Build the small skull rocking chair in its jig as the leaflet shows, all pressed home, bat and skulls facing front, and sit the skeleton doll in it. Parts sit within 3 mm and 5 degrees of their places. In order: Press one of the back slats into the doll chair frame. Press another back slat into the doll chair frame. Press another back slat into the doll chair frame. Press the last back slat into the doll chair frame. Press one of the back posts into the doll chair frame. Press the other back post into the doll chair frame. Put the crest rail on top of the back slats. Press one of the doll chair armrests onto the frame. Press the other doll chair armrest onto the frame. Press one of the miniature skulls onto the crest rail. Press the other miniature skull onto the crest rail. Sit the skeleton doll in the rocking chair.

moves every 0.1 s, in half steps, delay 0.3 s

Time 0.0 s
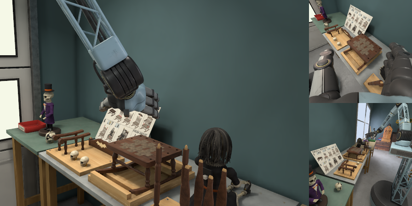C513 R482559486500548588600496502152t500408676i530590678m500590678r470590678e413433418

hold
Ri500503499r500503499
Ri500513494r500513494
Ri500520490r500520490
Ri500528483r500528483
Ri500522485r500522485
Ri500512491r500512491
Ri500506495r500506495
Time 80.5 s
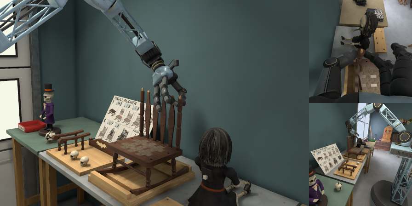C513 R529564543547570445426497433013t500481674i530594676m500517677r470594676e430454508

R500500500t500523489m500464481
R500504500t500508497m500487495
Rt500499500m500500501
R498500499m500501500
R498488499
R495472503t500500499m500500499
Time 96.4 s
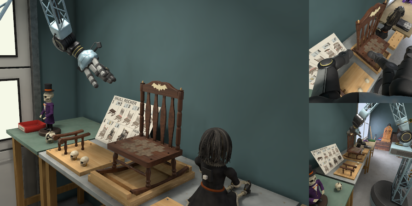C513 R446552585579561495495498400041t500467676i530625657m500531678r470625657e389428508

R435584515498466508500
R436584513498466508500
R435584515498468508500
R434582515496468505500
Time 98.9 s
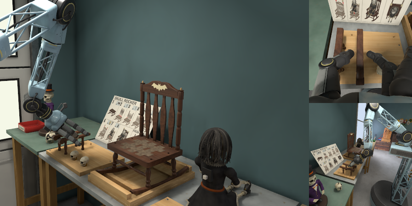C513 R398628607554570546567496426033t500471676i530625657m500527678r470625657e401474553

Rt500505500m500495500
Rt500505500m500495500
Rt500505500m500495500
Rt500511496i500497503m500482493r500497503
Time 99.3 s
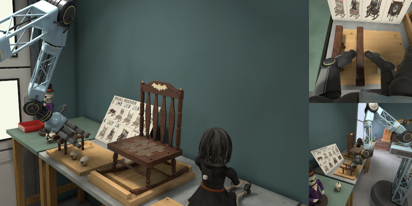C513 R398630607554570546567496426022t500476676i530625657m500521678r470625657e401475553

Rt500523489i500493506m500465481r500493506
Rt500532482i500493506m500452469r500493506
Rt500531483i500492506m500454470r500492506
R501496498t500531484i500492506m500452470r500492506
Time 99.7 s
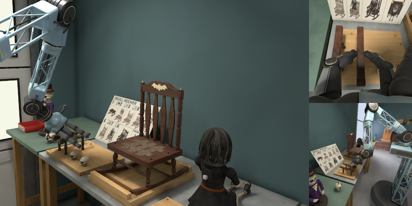C513 R398630607554570546567496426016t500479676i530622659m500518678r470622659e401475553

R501478498i500492506r500492506
R501458498i500492505r500492505
R506438493i500492505r500492505
R514424487i500492505r500492505
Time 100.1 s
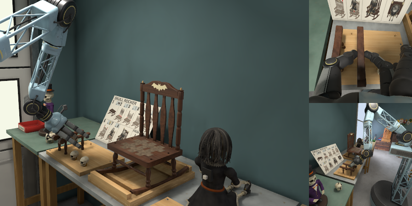C513 R398628607554570546567496426014t500481675i530613667m500518678r470613667e401473552

R524410475i500492505r500492505
R532402467
R538402463
R542408462
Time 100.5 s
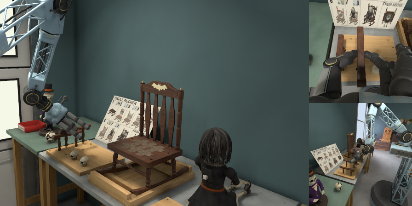C513 R401612604554570546567496426014t500481675i530603673m500518678r470603673e399458541

R550418454
R561428446
R573448440
R581466434
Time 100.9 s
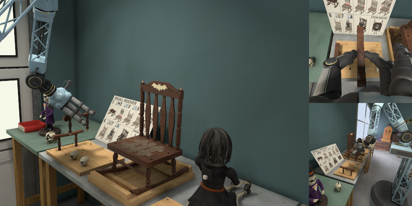C513 R410592595554570546567496426014t500481675i530600675m500518678r470600675e396438521

R585484433e524478430
R586494431e534488439
R586500431
R586500431498502499500
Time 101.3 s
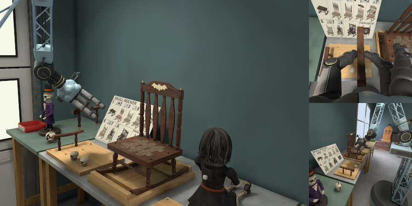C513 R427584581554571546567496426014t500481675i530600675m500518678r470600675e398429503

R586500431
R586500431
R588500431
R588500431
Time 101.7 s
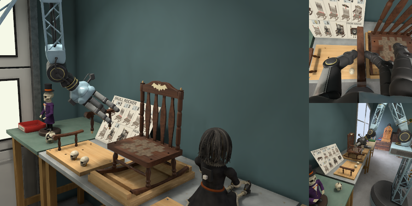C513 R445584566554571545567495426014t500481675i530600675m500518678r470600675e404428491

R586500431
R586498431
R586498431
R586500431
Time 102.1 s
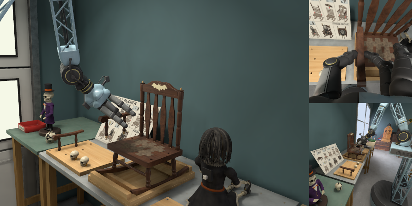C513 R464584551554571545567495426014t500481675i530600675m500518678r470600675e412428478

R586500431499502498500
R586500431
R585498433
R585500433
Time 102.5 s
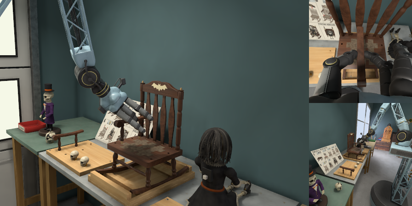C513 R483584536555571544567495426014t500481675i530600675m500518678r470600675e418430464

R581510442
R572520458
R551528481
R527528501
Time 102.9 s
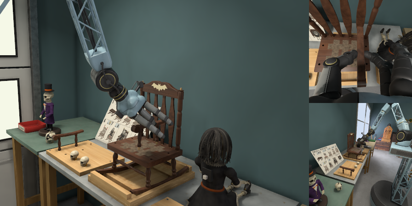C513 R501585522555571544566494425014t500481675i530600675m500518678r470600675e425435450

R509518507
hold
hold
hold
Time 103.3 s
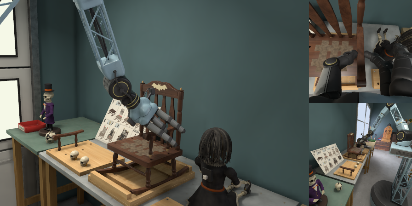C513 R509591520555571544567494426014t500481675i530600675m500518678r470600675e432440448

R499500502
hold
hold
R502504507
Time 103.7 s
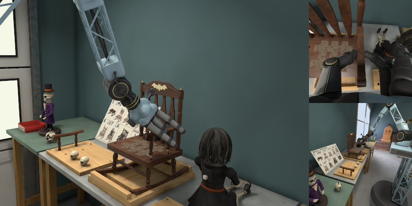C513 R509591520555571544566494425014t500481675i530600675m500518678r470600675e432440448

R504506514500502500500
R504508509
R501508502
R501508498
R500508500
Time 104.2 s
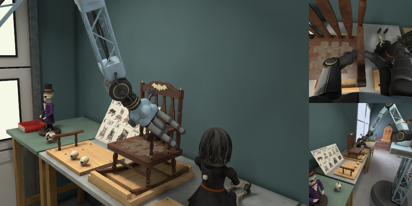C513 R509592522556571543566494425014t500481675i530600675m500518678r470600675e433441450

R499508502
R500508500
hold
hold
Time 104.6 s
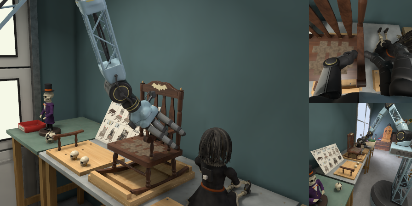C513 R509594522556571543566494425014t500481675i530600675m500518678r470600675e434443451

hold
R500510500
R501522502
R503526503
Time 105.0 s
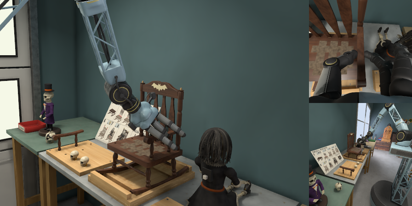C513 R509594522556571543566494425014t500481675i530600675m500518678r470600675e435443451

R504526501
R508526502
hold
hold
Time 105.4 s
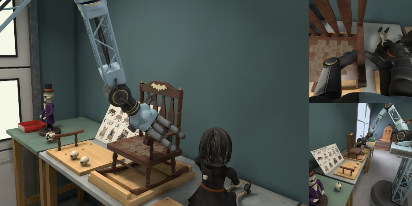C513 R509596522556570544566494425014t500481674i530600675m500519677r470600675e437445451

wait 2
R504514501
R502504499
R502500499
R502496499
R502496501
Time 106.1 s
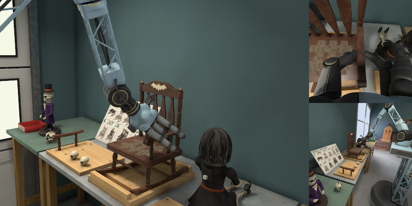C513 R509596522556570543566494425014t500481674i530600675m500518677r470600675e436444451

R502496501
hold
hold
R501502498t500516493m500474488
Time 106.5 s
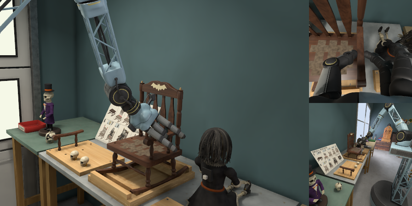C513 R509596522556571543566494425014t500480675i530600675m500518678r470600675e436444451

R501504498t500501500m500499500
Rt500499500m500500501
R502500501m500501500
R501490498t500500499
R495476495t500500499m500500499
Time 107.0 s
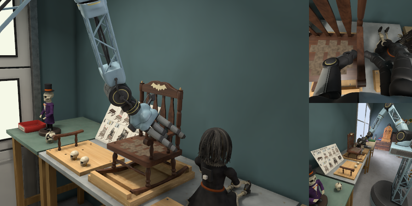C513 R509596521556571543566494425018t500478675i530600675m500520678r470600675e436444450

R488450490t500496499i500502499m500504499r500502499
R478432490t500491500i500513492m500510500r500513492
R453434505t500489501i500514491m500511500r500518488
R428448527t500492501i500514491r500518487
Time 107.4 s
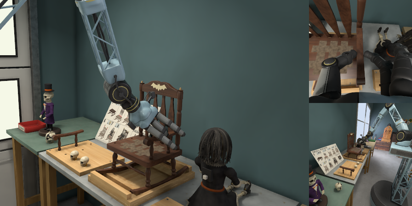C513 R508590521556571543566494425021t500477675i530600675m500521678r470600675e431440449

R414474546i500512491r500512490
R408496555i500511491r500508493
R407508559499500502500r500505496
R408510561i500505496
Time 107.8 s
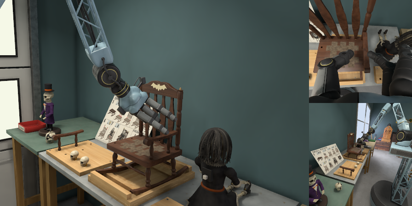C513 R495579525556571543566494425041t500467675i530616664m500531678r470619662e417429454

R407510563r500502499
R409514564498498501500
R413518565
R415522565499500502500i500501499
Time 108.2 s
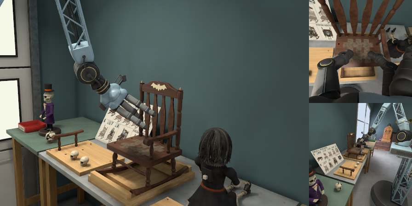C513 R474581538556571543565495425042t500467675i530625657m500532678r470625657e411426468

R415526567499500504500
R416528568
R418528570497498503500i500502498
R418528570497498503500
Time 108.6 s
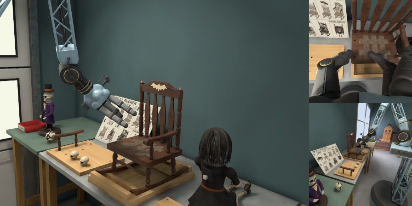C513 R456585553555572542566494425042t500467675i530623658m500532678r470624658e409427483

R418528568499498504500
R418528568499498504500
R418528568497500503500i500503497
R418528568497500503500
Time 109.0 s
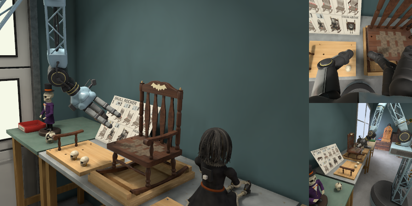C513 R438592568553574542566495425042t500467675i530623659m500532678r470624658e407432499

R418528568
R418528568499498504500
R416528568
R418528568499500504500
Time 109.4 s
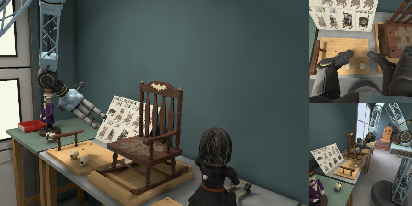C513 R420598583551576540567495426042t500467675i530623659m500532678r470624658e403438515

R418528568
R420530569497498503500
R424538570
R433546568499498502500
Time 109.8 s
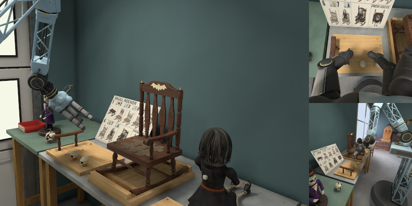C513 R402604598549577540567495426042t500467675i530622659m500532678r470624658e397446530

R451558563
R470562556
R484552541
R493538525
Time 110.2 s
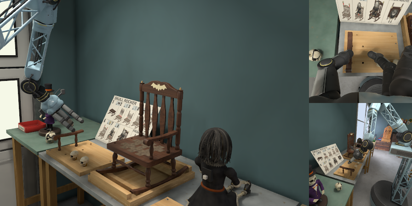C513 R388614613548579539567495426042t500467675i530622659m500532678r470624658e392458546

R497518510
R501504502
hold
R501500498499500502500
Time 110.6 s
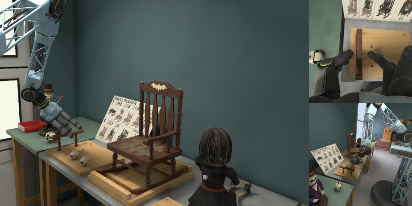C513 R386623619548578539568495427042t500467675i530622659m500532678r470624658e392467553

hold
hold
hold
R502514501t500503500i500502498m500497500
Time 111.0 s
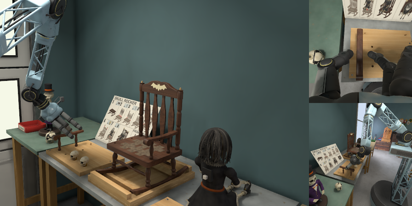C513 R386623619547579539568496427042t500467675i530622659m500532678r470624658e392467552

R502528501t500504500m500496500
R500532500m500496500
R500524500t500504500m500496500
R500514500t500504500m500496500
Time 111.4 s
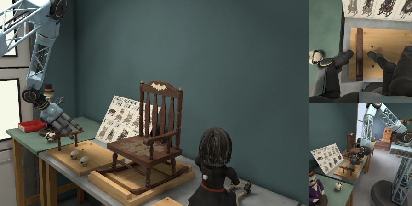C513 R386626619547579539568495427038t500469675i530622660m500530678r470624658e393469554

Rt500504500m500496500
Rt500504500m500496500
Rt500504500m500496500
Rt500504500m500496500
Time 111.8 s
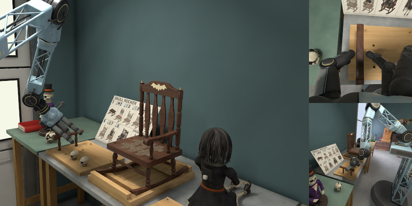C513 R386630619547579539568496427029t500473675i530621660m500525678r470624658e393473556

Rt500504500m500496500
Rt500504500m500496500
Rt500499500m500501500
Rt500510496i500501499m500482493r500499501
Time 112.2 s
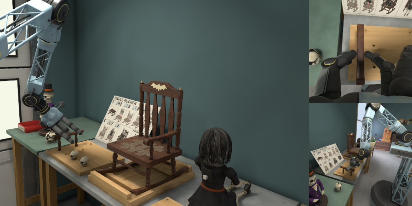C513 R386630619547579539568496427020t500477675i530621660m500521678r470624658e393472556

Rt500522490i500498502m500465482r500496504
Rt500531484i500494505m500454472r500492507
Ri500492506m500456473r500491507
R501496498t500531484i500492506r500492506
R501480498t500530485i500493505r500492506
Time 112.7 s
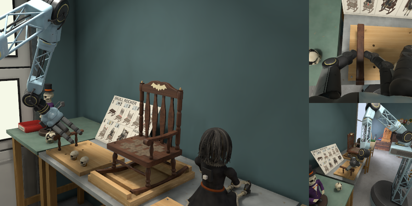C513 R386630619547579539568496427015t500479675i530620662m500518677r470621660e393472556

R501460498i500493504r500492505
R506442493
R512428487i500495503
R523416477i500493504r500495503
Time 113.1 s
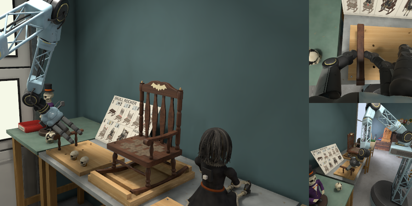C513 R386627619547579539568496427015t500480674i530611668m500518677r470611668e393469554

R529406471i500493504r500493504
R534404466
R538408463
R547418457i500498501r500498501
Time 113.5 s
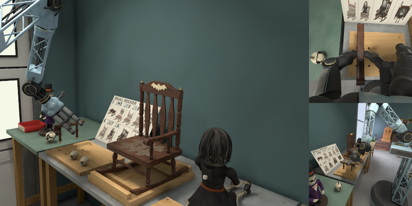C513 R390611616547579539568496427015t500480674i530603673m500518677r470604672e392453541

R559428452
R572444445
R579462441
R584480438
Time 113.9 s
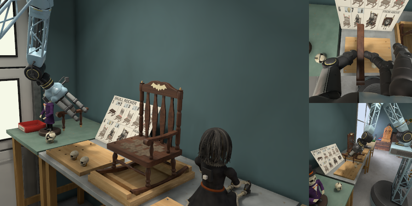C513 R399592607547579539568496427015t500480674i530599675m500518677r470599675e390436522

R588492440499500498500
R588498440
R588500440498502499500
R586500437
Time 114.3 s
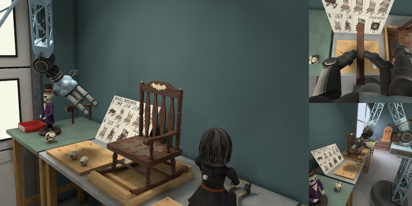C513 R416584594547579539568496427015t500480674i530598675m500518677r470599675e393429508

R588500438
R588500438
R586500439
R586498439
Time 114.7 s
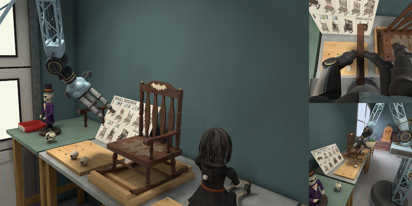C513 R435584581548579538568495426015t500480674i530598675m500518677r470599675e399427498

R587500441499502498500
R581510450
R570522466
R549528487
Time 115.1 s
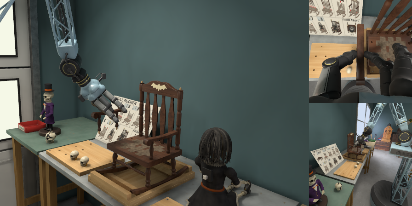C513 R454584567548579538567495426015t500480674i530598675m500518677r470599675e405427488

R527528501
R509516507
R501504502
hold
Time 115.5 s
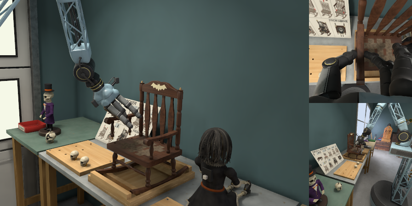C513 R467589562548579537567494426015t500480674i530598675m500518677r470599675e415432486

hold
hold
R501500504500498500500
R504502507
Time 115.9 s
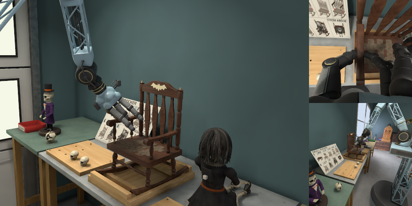C513 R467590562549579537567494426015t500480674i530598675m500518677r470599675e416433487

R504506507500498500500
R501508502
R500508500e514510494
R498508499e514508494
